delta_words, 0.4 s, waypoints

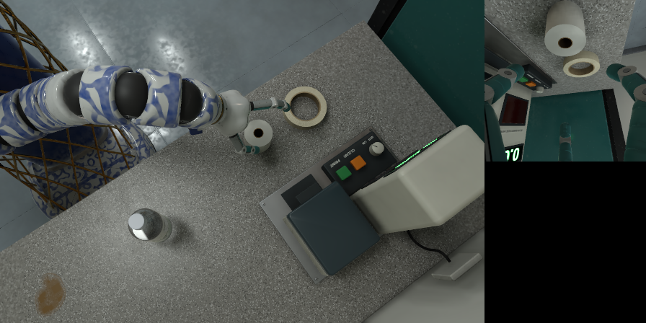R 40 787 290, 59 79 16, 17 -31 94, 116, tips 0 -65 147, 57 33 147, -57 33 147. Camera 939, 0 97 24, 100 0 0

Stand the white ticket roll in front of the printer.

R right 3 up 29 away 1 tipleft 2 open 1t500500500i500501500m501500500
